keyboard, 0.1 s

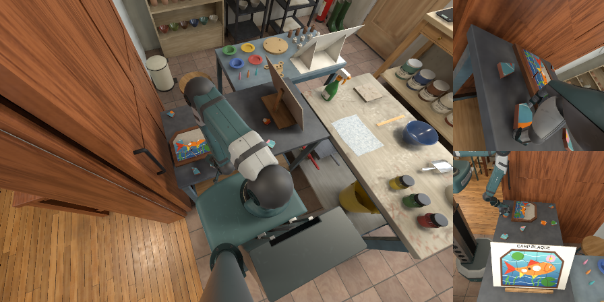R -70 949 375, 13 98 16, -76 0 65, 32, tips 14 13 124, 15 77 126, 6 43 70. Base. Camera 966, 0 90 43, 100 0 0

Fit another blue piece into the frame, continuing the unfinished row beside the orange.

> d1 k2 e6 j3 x14 middle 0 1 -1
